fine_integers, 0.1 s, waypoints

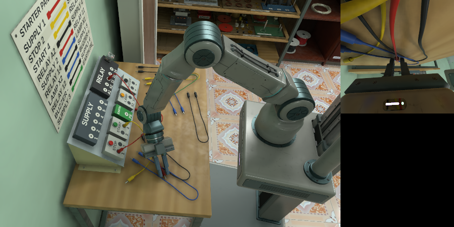R 431 214 817, -41 62 -67, -83 -55 0, 16. Base. Camera 366 653 1692, 9 -63 -77, -98 -20 6
43079,21392,81689,-22633,12135,9950,1595,0,0,0

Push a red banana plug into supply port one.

43095,21410,81748,-22584,12266,9892,1600,-12,0,-2
